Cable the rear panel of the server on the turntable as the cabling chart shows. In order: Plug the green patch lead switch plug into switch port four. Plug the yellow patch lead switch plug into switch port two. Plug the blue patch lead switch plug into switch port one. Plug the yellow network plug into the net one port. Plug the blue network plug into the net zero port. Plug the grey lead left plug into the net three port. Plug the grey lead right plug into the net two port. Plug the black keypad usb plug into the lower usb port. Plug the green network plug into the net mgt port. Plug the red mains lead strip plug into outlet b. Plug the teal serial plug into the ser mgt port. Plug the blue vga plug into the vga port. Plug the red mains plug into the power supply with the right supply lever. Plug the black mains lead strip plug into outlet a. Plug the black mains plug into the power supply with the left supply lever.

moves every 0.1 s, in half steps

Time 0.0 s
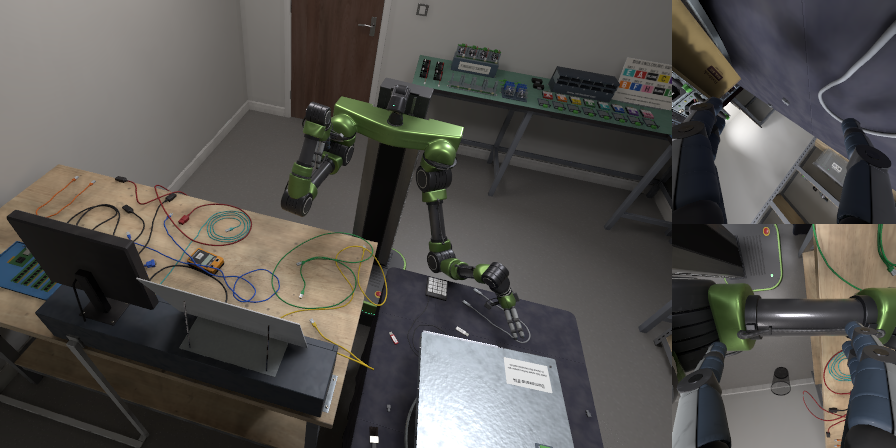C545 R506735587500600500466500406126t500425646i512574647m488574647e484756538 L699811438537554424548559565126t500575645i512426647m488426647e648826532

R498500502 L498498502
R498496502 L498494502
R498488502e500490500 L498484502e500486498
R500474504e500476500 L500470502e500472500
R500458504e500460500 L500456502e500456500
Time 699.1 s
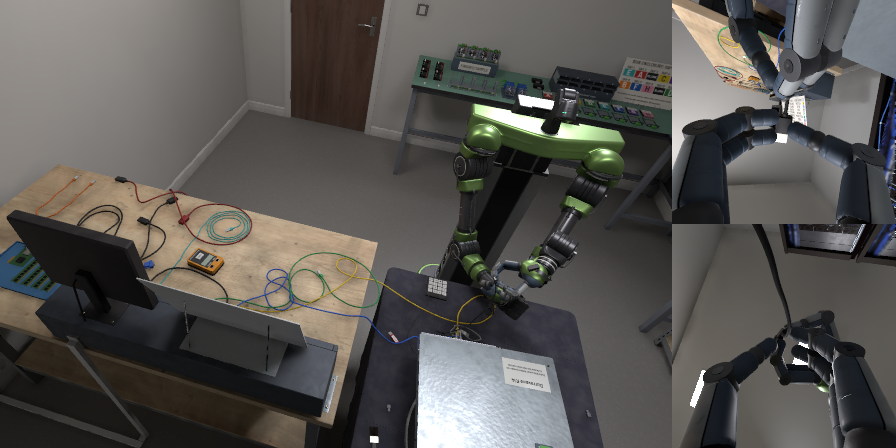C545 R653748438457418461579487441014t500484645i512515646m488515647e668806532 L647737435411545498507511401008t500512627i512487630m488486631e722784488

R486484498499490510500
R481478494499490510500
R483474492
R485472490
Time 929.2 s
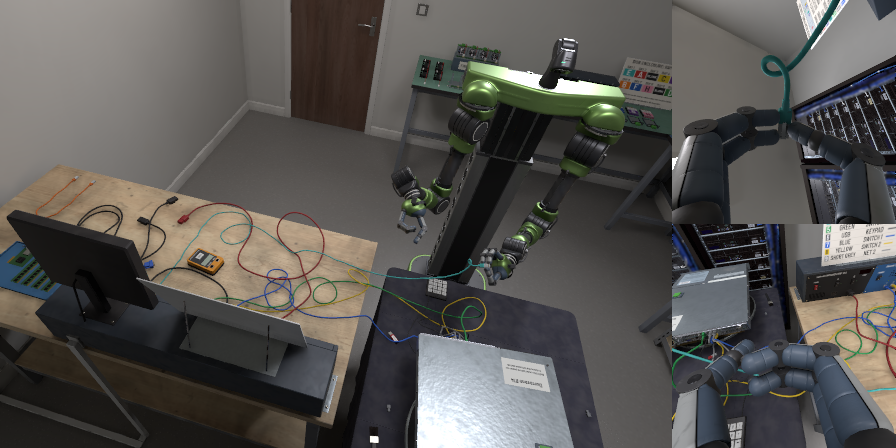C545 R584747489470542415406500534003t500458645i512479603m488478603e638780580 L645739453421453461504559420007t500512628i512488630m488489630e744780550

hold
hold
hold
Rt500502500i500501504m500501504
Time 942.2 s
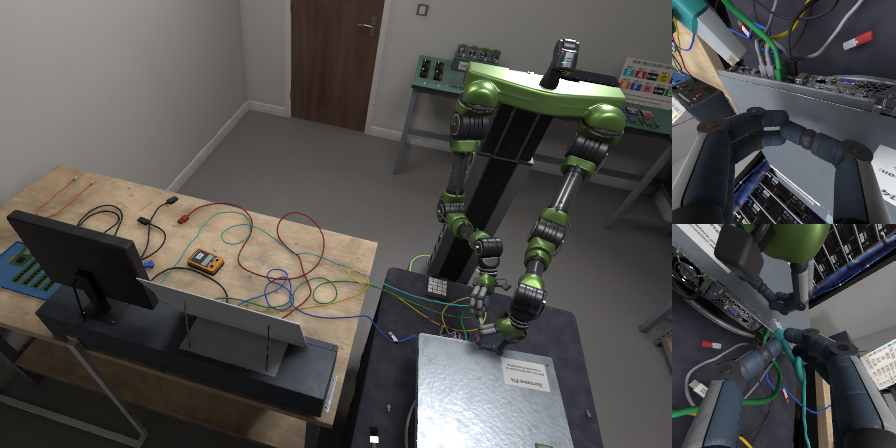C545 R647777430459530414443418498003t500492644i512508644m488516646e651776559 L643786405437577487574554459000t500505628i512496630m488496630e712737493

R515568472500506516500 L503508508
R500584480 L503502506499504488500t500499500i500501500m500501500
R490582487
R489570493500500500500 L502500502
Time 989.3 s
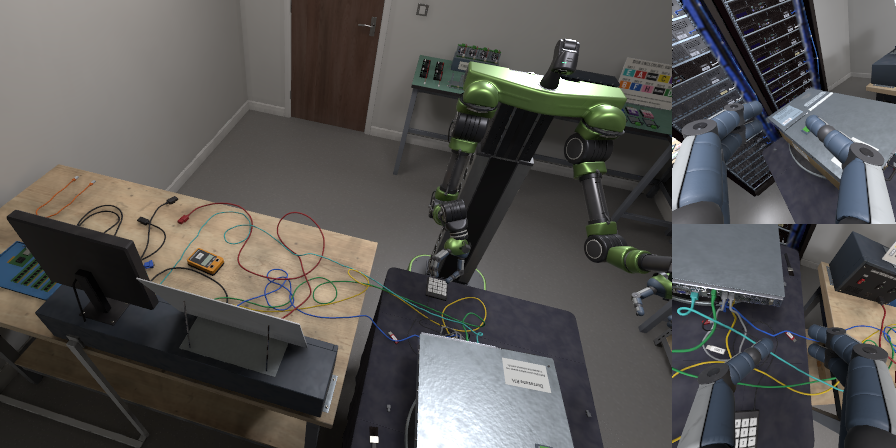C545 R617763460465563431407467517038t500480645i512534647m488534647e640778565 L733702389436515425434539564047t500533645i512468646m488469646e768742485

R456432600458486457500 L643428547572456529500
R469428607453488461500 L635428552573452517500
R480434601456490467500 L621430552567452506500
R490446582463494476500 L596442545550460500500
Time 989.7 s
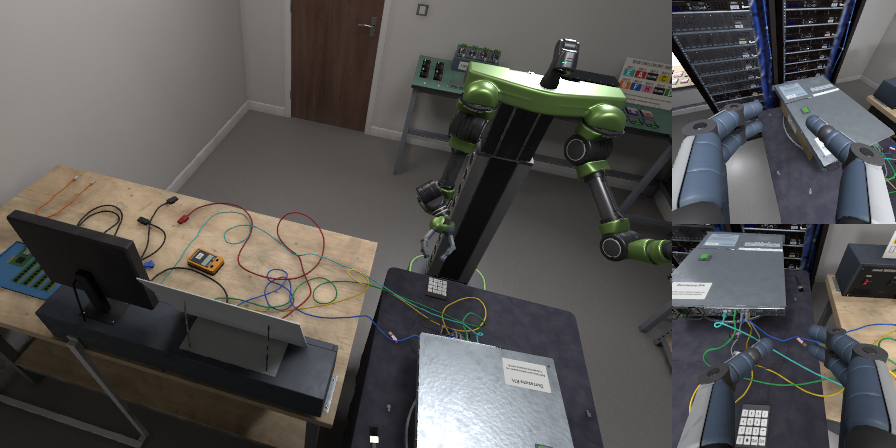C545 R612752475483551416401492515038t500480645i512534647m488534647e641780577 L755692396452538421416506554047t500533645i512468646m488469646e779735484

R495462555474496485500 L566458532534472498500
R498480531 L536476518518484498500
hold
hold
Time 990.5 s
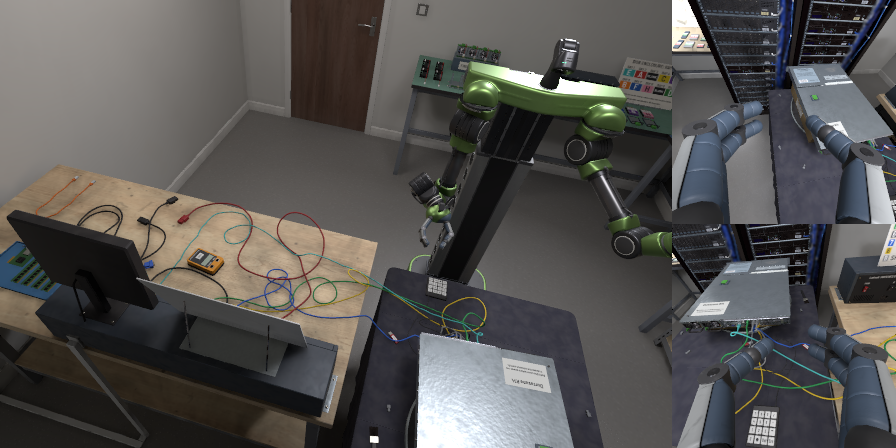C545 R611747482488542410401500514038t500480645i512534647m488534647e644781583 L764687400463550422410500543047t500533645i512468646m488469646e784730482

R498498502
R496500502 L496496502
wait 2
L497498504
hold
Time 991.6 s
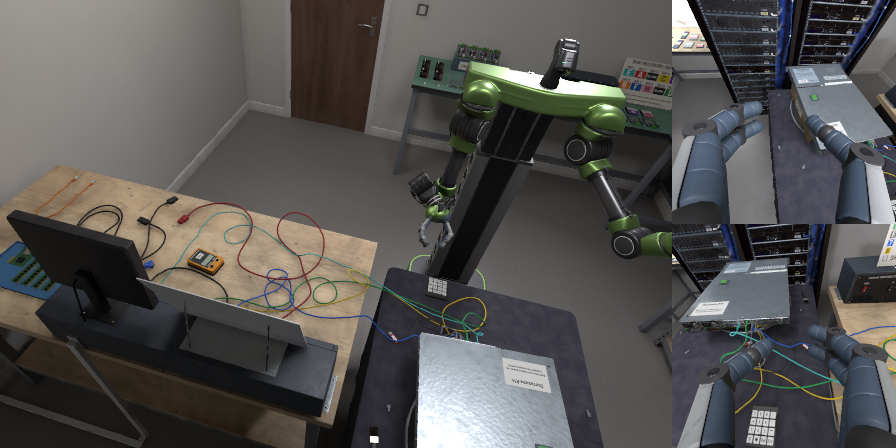C545 R610747482487542410401500514038t500480645i512534647m488534647e643781583 L763687400462550422410499543047t500533645i512468646m488469646e782730482

B502479495
B502471493
B503463491
B504457489
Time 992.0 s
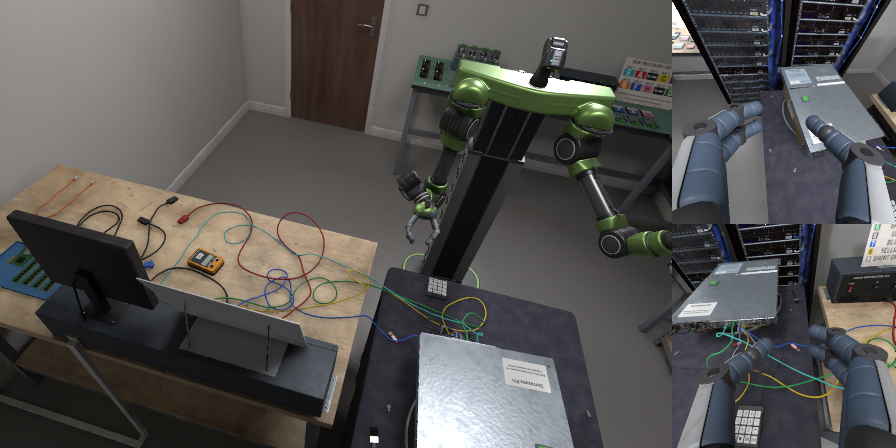C545 R596747486486542410401500516038t500480645i512534647m488534647e631781586 L747687401461550423411500545047t500533645i512468646m488469646e768730482

B504451488
L500498502 B504446487
B505441485
B505436484
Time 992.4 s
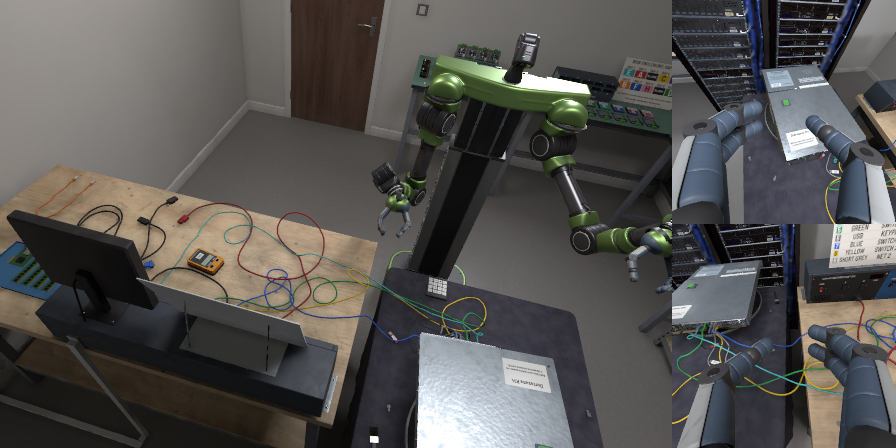C545 R570747494482542411402500520038t500480645i512534647m488534647e608781593 L717687403458550425413500549047t500533645i512468646m488469646e742730483

B505433483
B505430483
B506428482
B506427482
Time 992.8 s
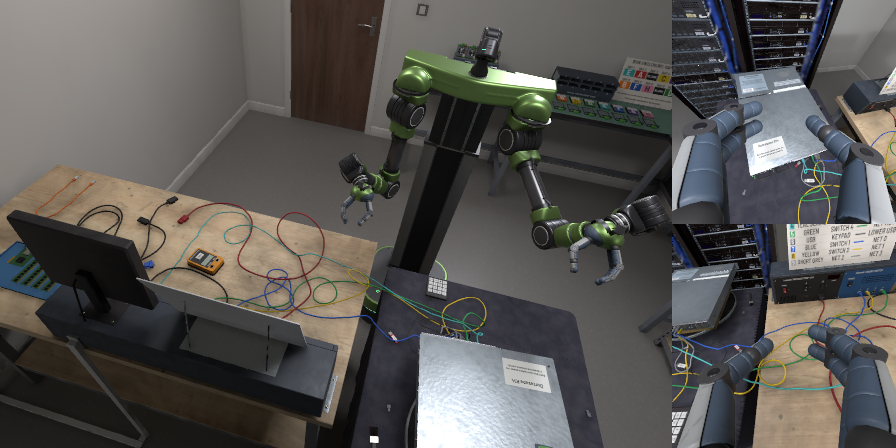C545 R535747507478542412403500525038t500480645i512534647m488534647e579781603 L677687408454550427415500553047t500533645i512468646m488469646e706730487

B506428482
B505429483
B505431483
B505433484
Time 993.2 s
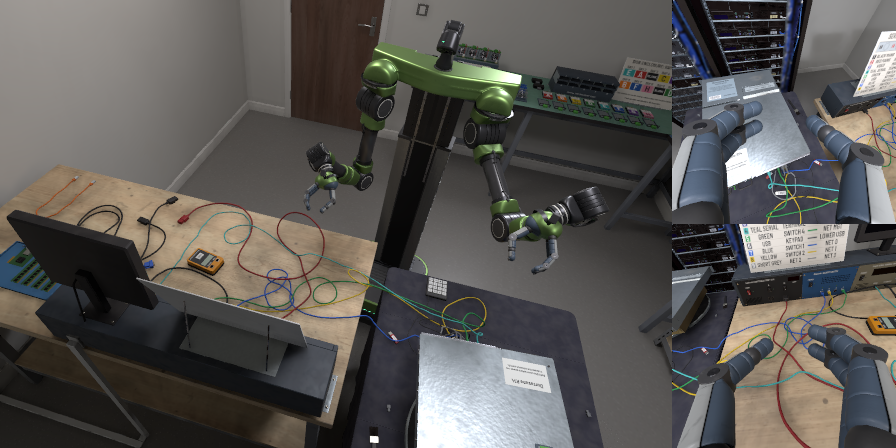C545 R500747521473542413405501530038t500480645i512534647m488534647e549781615 L637687415450550429418500557047t500533645i512468646m488469646e671730493

B506437484
B505441485
B504446487
B504451489
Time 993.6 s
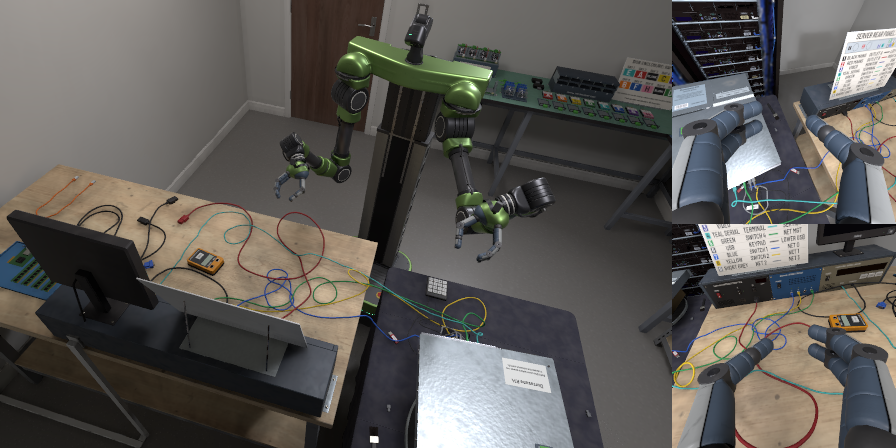C545 R471747535470542415406501534038t500480645i512534647m488534647e525781627 L604687423447551432421500561047t500533645i512468646m488469646e641730499

B504458490
B503465491
B502472492
B502479495
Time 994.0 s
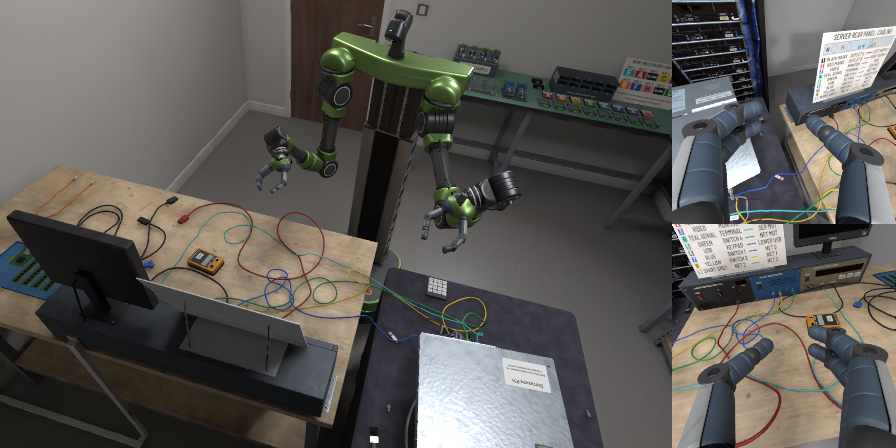C545 R454747544467542415407501537038t500480645i512534647m488534647e510781634 L583687428446550433422500563047t500533645i512468646m488469646e623730503

B501487497
B501494499
B502495498
B504491497
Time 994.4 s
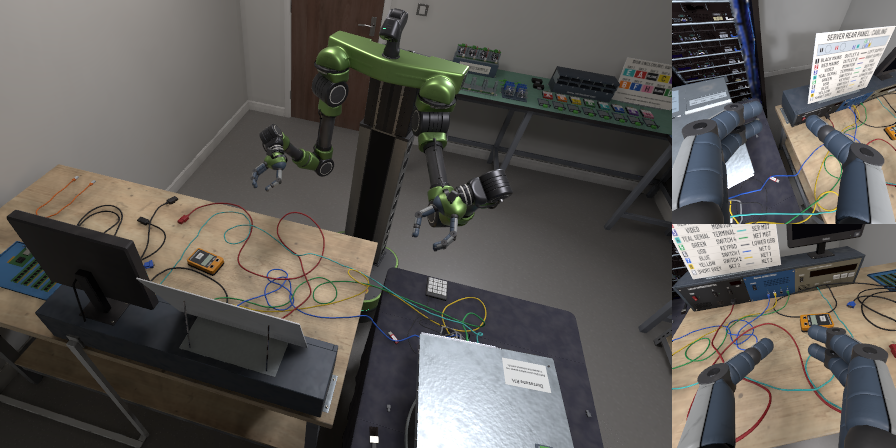C545 R450747546466542416407500537038t500480645i512534647m488534647e507781636 L579687430445550433423500564047t500533645i512468646m488469646e618730504

B507483496
B511475494
B514468492
B517462490
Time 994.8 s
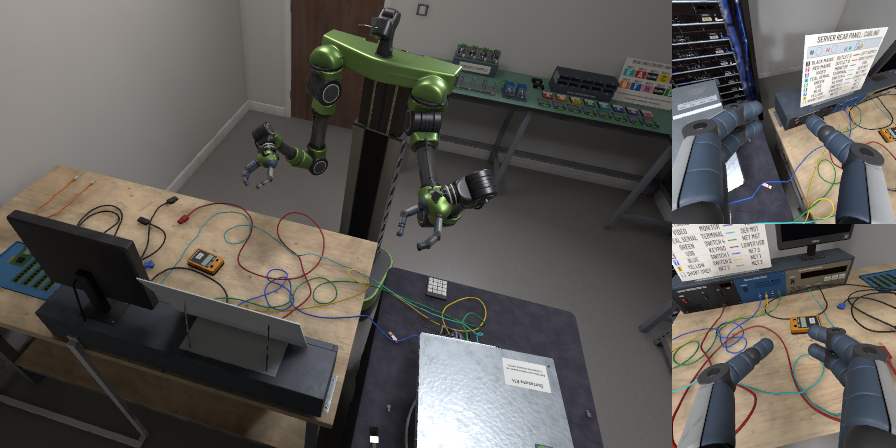C545 R439747549465542416408500539038t500480645i512534647m488534647e496781638 L565687430444550435424500565047t500533645i512468646m488469646e605730504

B519456488
B521451487
B522446486
B524442485
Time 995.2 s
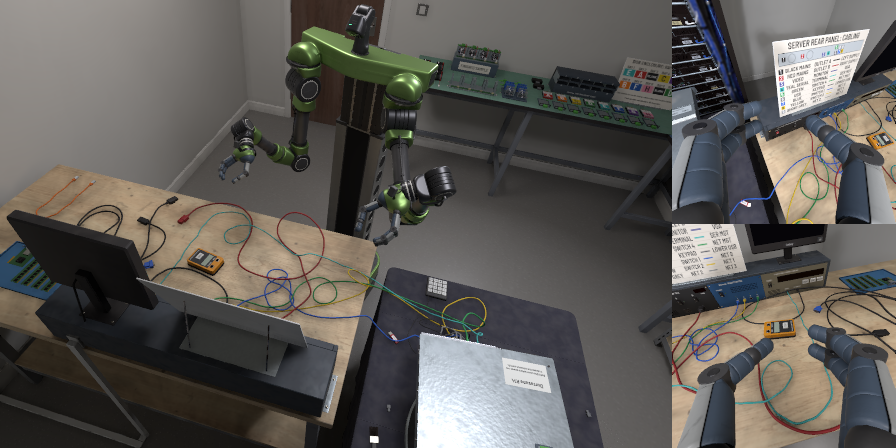C545 R413747556462542418409500542038t500480645i512534647m488534647e474781643 L535687432441550437427500568047t500533645i512468646m488469646e578730505

B526439483
B527436483
B528434482
B528433482
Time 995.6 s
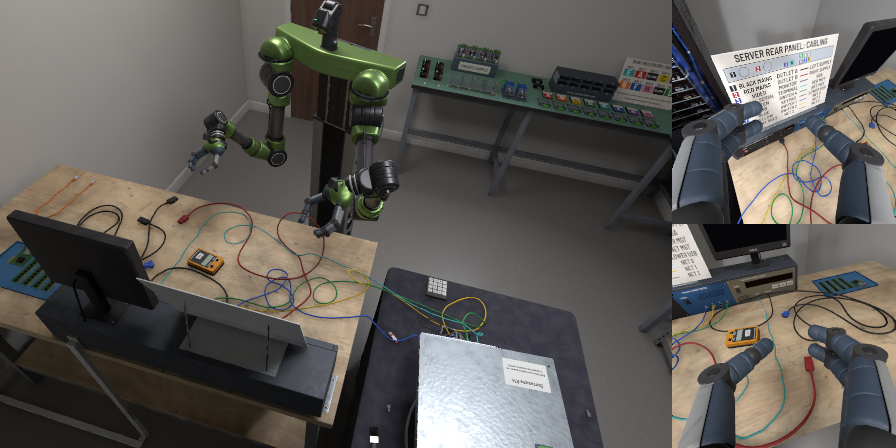C545 R380747567458542420412500547038t500480645i512534647m488534647e445781650 L495687437438550440430500571047t500533645i512468646m488469646e542730507

B528433482
B528434483
B528436483
B526438483
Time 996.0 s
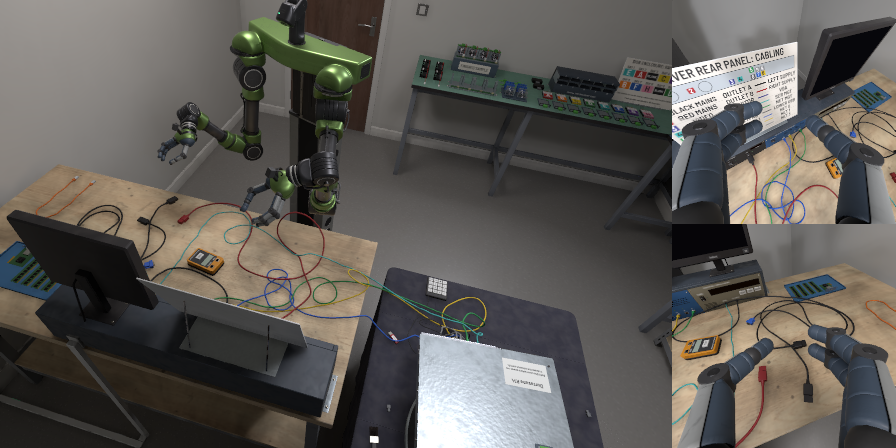C545 R346747580454542422414501551038t500480645i512534647m488534647e416781660 L454687444435550443434500575047t500533645i512468646m488469646e505730512

B525441484
B523445486
B521450487
B519455488
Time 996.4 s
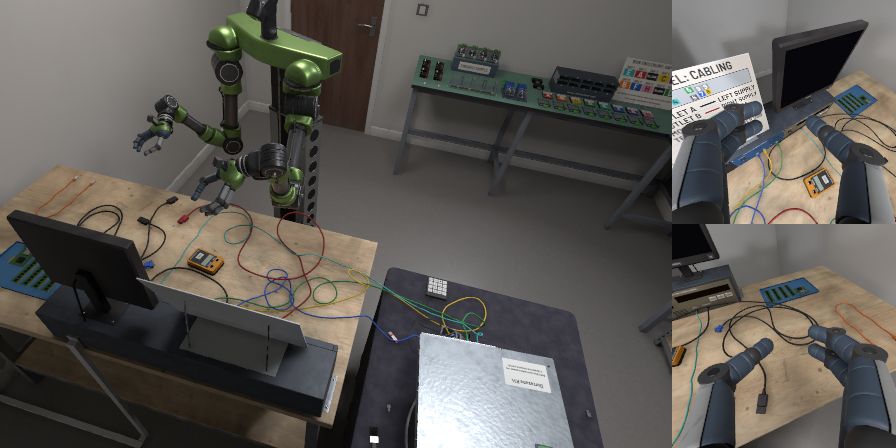C545 R318747592450542424417501555038t500480645i512534647m488534647e392781669 L420687452433551446437500578047t500533645i512468646m488469646e474730517

B517461489
B514467491
B511474493
B509481495
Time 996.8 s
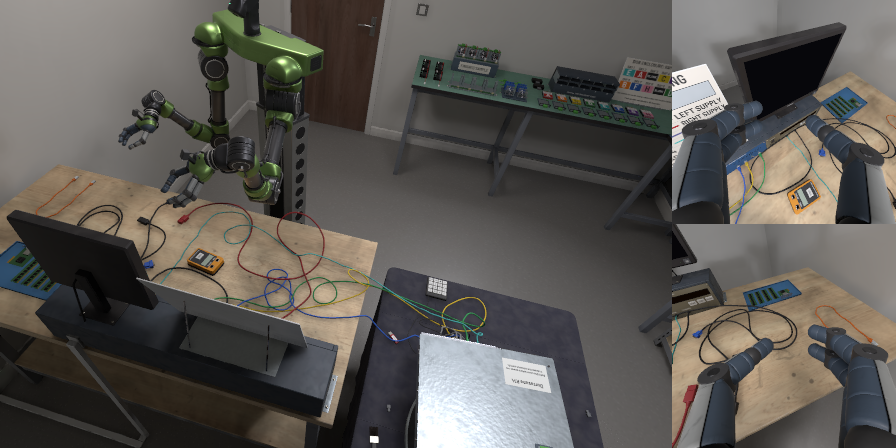C545 R301747601448542426418501557038t500480645i512534647m488534647e377781675 L399687458431551448439500580047t500533645i512468646m488469646e455730521

B506488497
hold
hold
hold
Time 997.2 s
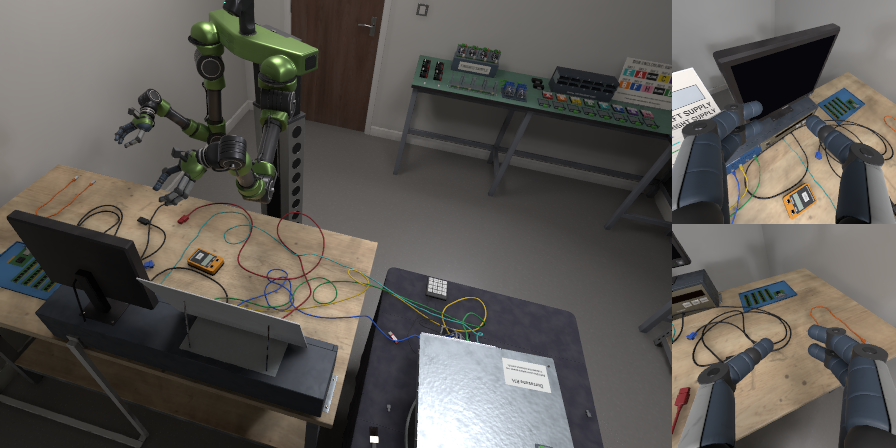C545 R297747602448542426418501558038t500480645i512534647m488534647e374781676 L395687459431550448440500580047t500533645i512468646m488469646e451730522

hold
hold
hold
hold
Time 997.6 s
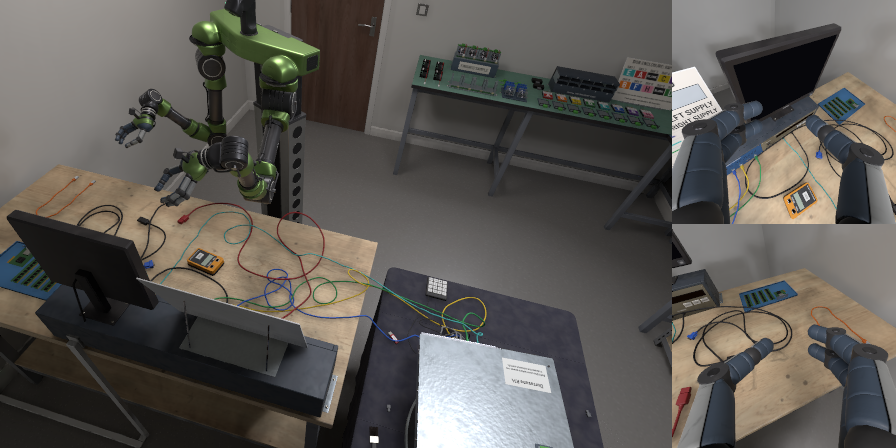C545 R298747602448542426418500558038t500480645i512534647m488534647e374781676 L395687459431550448440500580047t500533645i512468646m488469646e451730522

hold
hold
L485526506512498499500
L465558510528496495500
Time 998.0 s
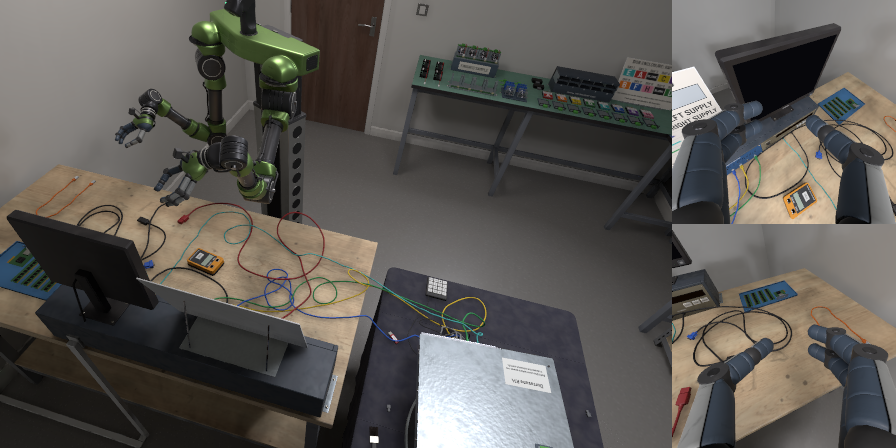C545 R298747602448542426418500558038t500480645i512534647m488534647e374781676 L395687459431551449440499580047t500533645i512468646m488469646e451730522

L441594513541494489500
L425616515550494484500
L416630518552494479500
L414634521550496478500
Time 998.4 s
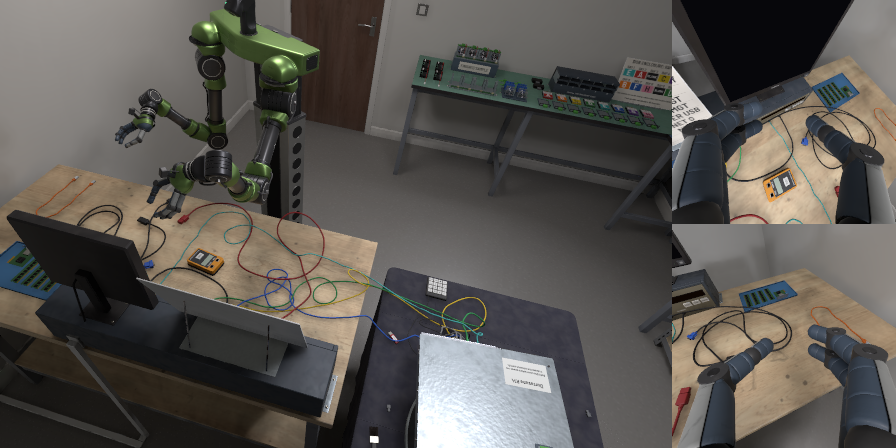C545 R298747602448542426418500558038t500480645i512534647m488534647e374781676 L385704460437567461437484576047t500533645i512468646m488469646e444734525

L412638523547496474500
L412638525543498471500
L415638527536500467500
L417638530532504466500
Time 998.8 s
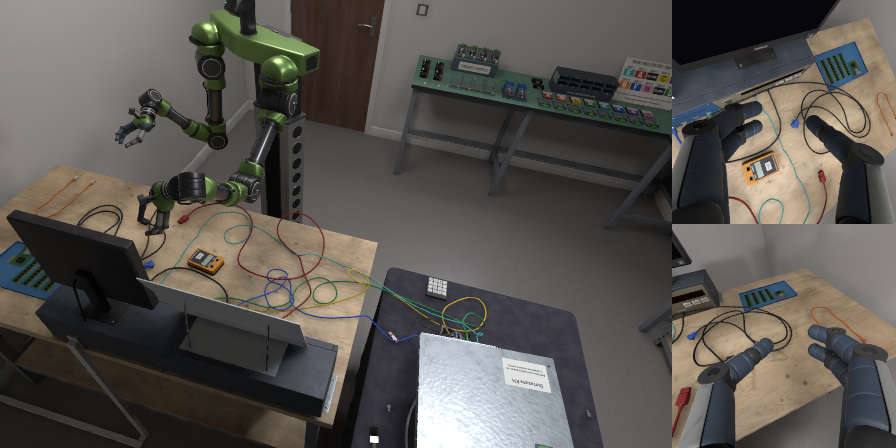C545 R298747602448542426418500558038t500480645i512534647m488534647e374781676 L371727464448583479433476570047t500533645i512468646m488469646e435736529

L420640536526508465500
L423642542522510463500
L429642547517514462500
L436642552513516460500
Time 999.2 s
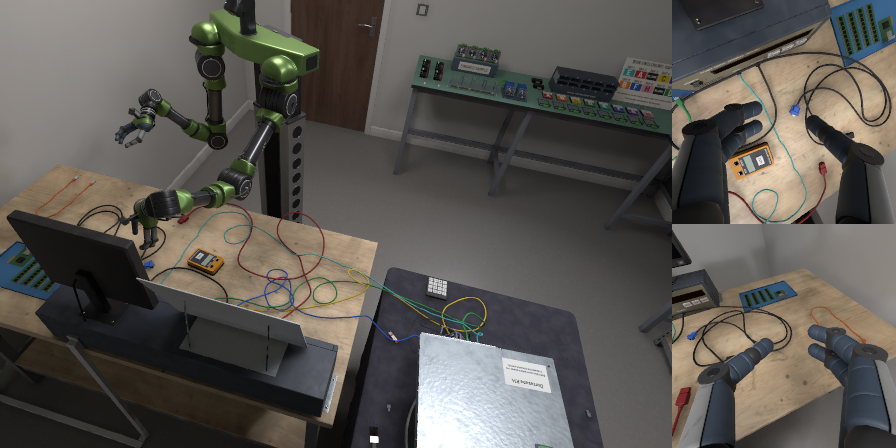C545 R298747602448542426418500558038t500480645i512534647m488534647e374781676 L359750470465594493432480570047t500533645i512468646m488469646e426735533

L443642559509522461500
L450644565505526461500
L458646570502530464500
L468642570498532466500
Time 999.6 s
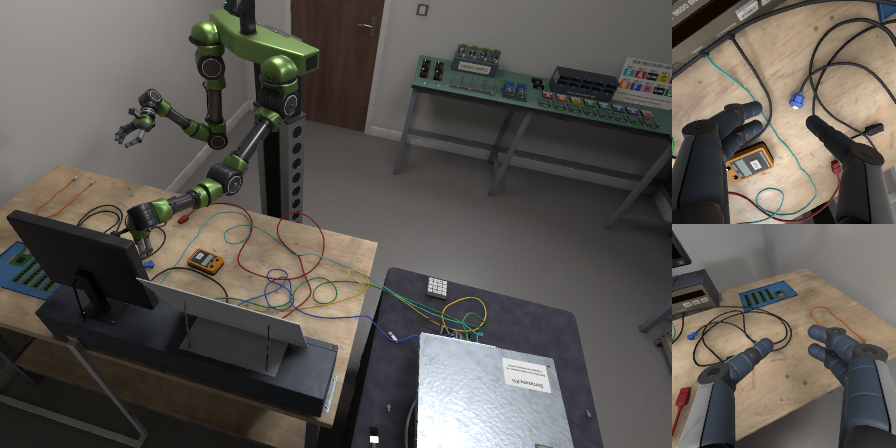C545 R298747602448542426419500558038t500480645i512534647m488534647e374781676 L351773479486599501438490578047t500533645i512468646m488469646e416733536

L478622565497532472500
L488594552495526478500
L494558535496518486500
hold
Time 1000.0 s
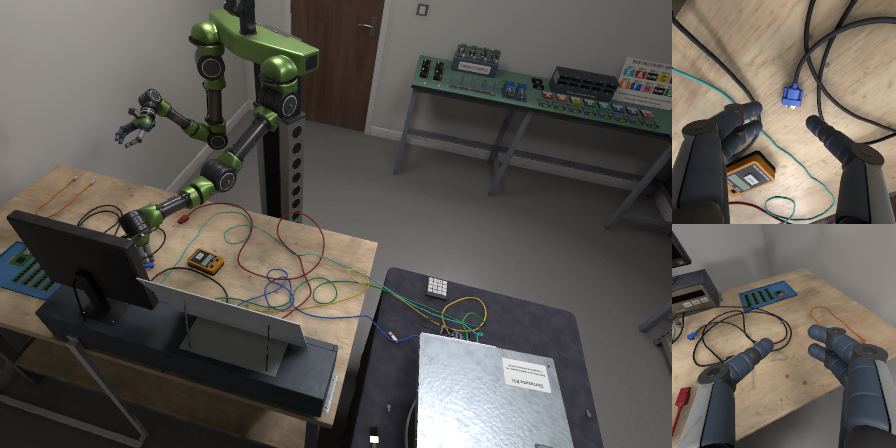C545 R298747602448542426418501558038t500480645i512534647m488534647e374781676 L348790487499600500450499586047t500533645i512468646m488469646e411733540

L501510508500504498500
hold
hold
hold
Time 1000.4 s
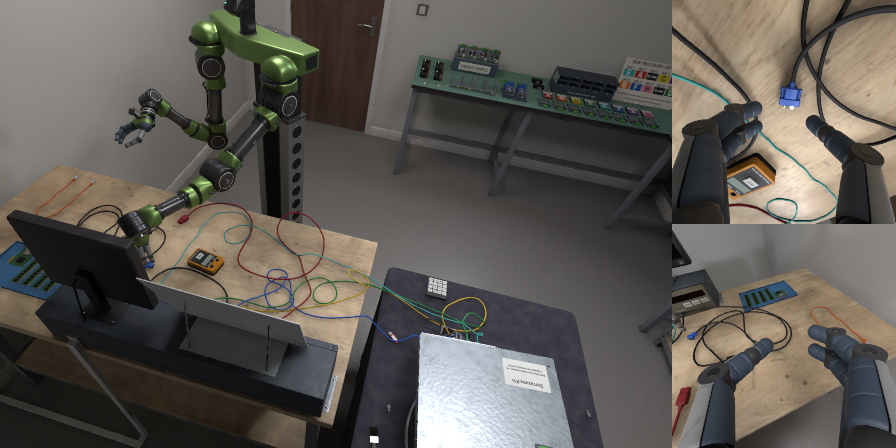C545 R298747602448542426418501558038t500480645i512534647m488534647e374781676 L348791488500600500451500587047t500533645i512468646m488469646e410732541

hold
R502510502e498510498 L502508502e498506498
R502526502e498526498 L502524502e498522498
R502542502e498544498 L502540502e498540498
R500548500e496550499 L502548502e498546498
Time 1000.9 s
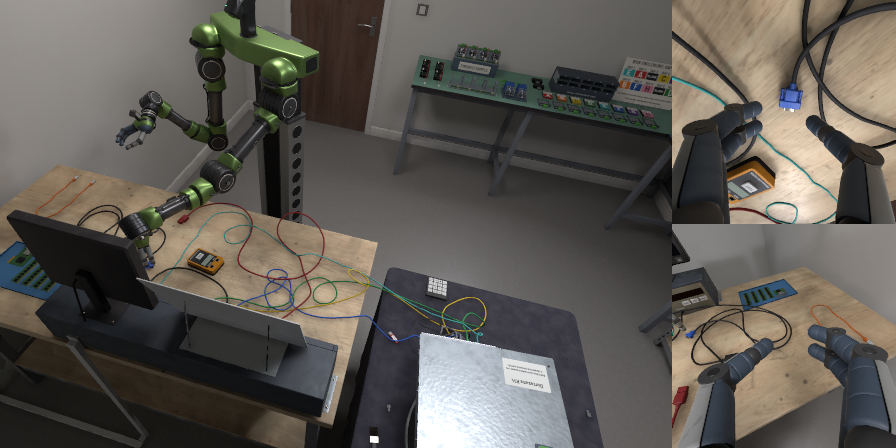C545 R298751602448542426418501558038t500480645i512534647m488534647e374784676 L348795488500600500451500587047t500533645i512468646m488469646e410735541

R500540500e496544499 L502540502e498540498
L502524502
R502510502
hold
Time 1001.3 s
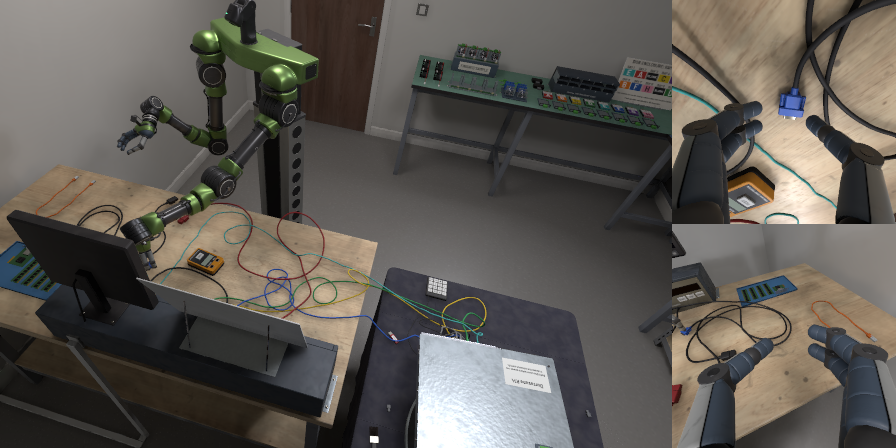C545 R298756602448542426418500558038t500480645i512534647m488534647e373789676 L348800488500600500451500587047t500533645i512468646m488469646e410741541

hold
hold
L500500504
L499508506500504500500
L495516511500506500500
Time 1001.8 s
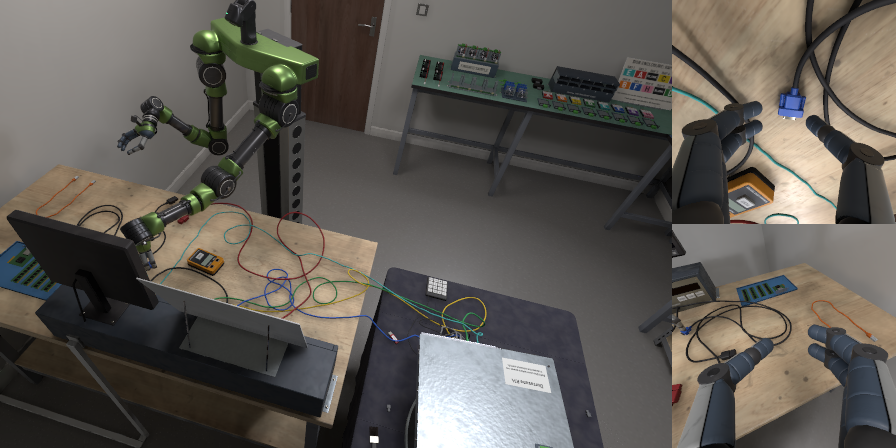C545 R298756602448542426418501558038t500480645i512534647m488534647e374789676 L347800488500600500452500587047t500533645i512468646m488469646e410741541

L494522513500508500500
L494522513500510500500
L495524511
L499522506
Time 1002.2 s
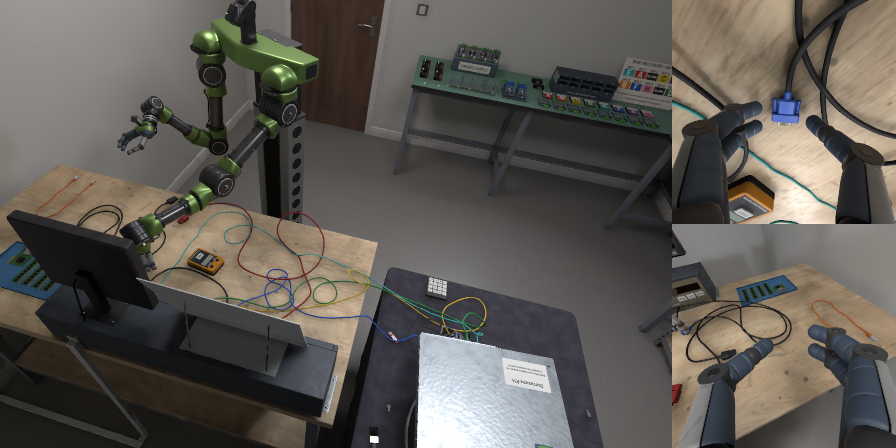C545 R298756602448542426418501558038t500480645i512534647m488534647e374789676 L346804490500600500456500590047t500533645i512468646m488469646e409739541

L500518504
L502512502
L502508502
hold
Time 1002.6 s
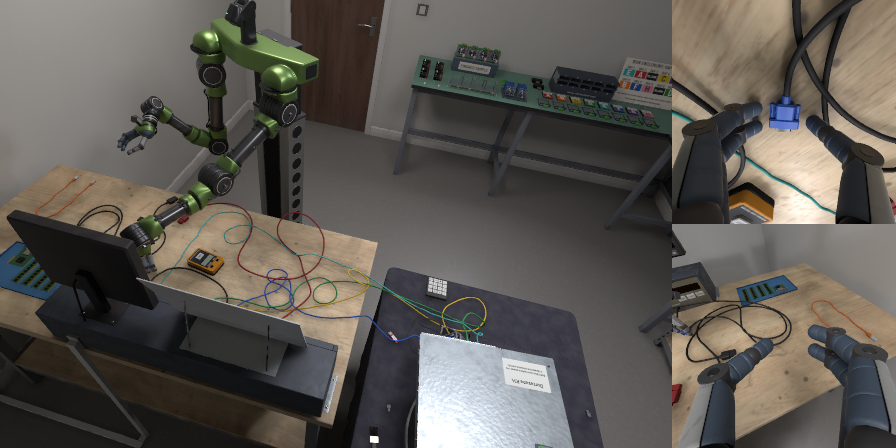C545 R298756602448542426418501558038t500480645i512534647m488534647e374789676 L346807490500600500456500590047t500533645i512468646m488469646e408738540

hold
Lm500499500
Li500499501
Lm500498501
Lt500496501i500503501m500503501
Lt500495500i500504500m500504500
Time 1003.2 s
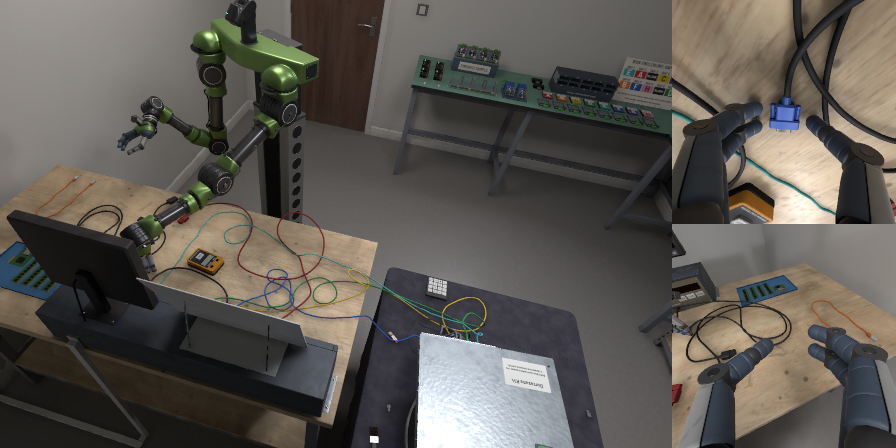C545 R298756602448542426418501558038t500480645i512534647m488534647e374789676 L346806490500600500456500590047t500533645i512469647m488469647e408737540

Lt500495500i500505500m500505500
Lt500495500i500505500m500505500
Lt500495500i500505500m500505500
Lt500495500i500505500m500505500
